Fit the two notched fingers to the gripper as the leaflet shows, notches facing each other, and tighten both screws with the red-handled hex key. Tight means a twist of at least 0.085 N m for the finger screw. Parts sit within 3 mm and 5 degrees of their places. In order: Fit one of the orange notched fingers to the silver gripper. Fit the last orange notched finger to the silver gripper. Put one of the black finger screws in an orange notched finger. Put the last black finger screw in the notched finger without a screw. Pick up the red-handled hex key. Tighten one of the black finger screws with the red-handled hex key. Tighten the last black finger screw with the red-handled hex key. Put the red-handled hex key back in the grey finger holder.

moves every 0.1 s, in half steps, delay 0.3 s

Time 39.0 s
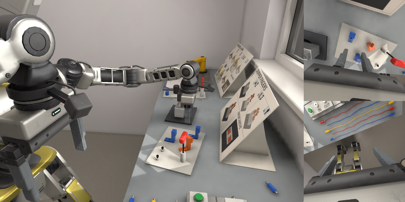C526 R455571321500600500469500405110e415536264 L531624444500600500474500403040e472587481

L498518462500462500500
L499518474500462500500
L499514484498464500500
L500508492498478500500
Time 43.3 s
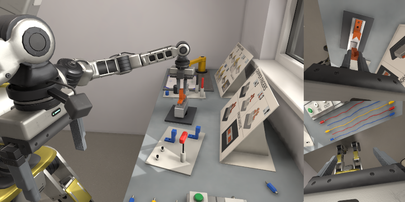C526 R455571321500600500469500405110e415536264 L531614496500600500594500466019e461574494

hold
hold
L500502500
L500506500
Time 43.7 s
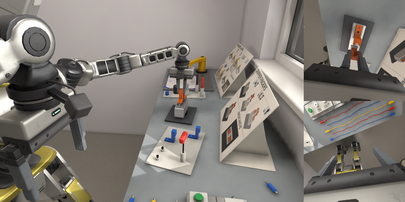C526 R455571321500600500469500405110e415536264 L531615499500600500594500466019e461574494

L500510500
L500512500
L500512500
L500512500
L500508500
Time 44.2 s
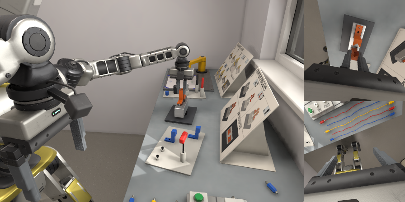C526 R455571321500600500469500405110e415536264 L531616499500600500594500466019e460574494

hold
hold
L500504500500500500521
hold
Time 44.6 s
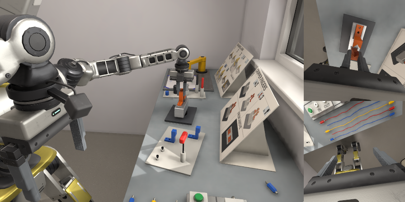C526 R455571321500600500469500405110e415536264 L531618499500600500594500466019e460575495

hold
L500500500
hold
hold
